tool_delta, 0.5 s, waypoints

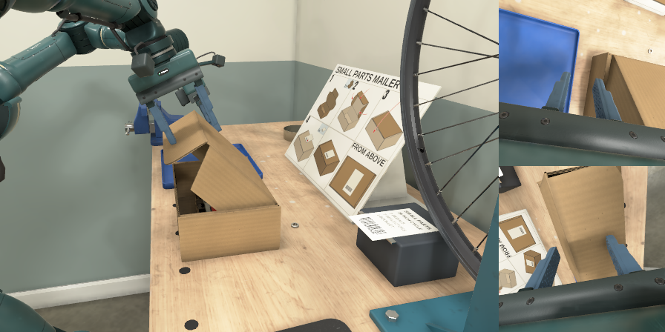R -102 170 637, 37 93 8, -90 38 -20, 68. L -82 229 863, 45 89 -10, 16 -19 -97, 34. Base. Camera 373, 0 36 93, 100 0 0

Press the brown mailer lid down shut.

R500499502500500500499 L578539553484473494566 B500500500
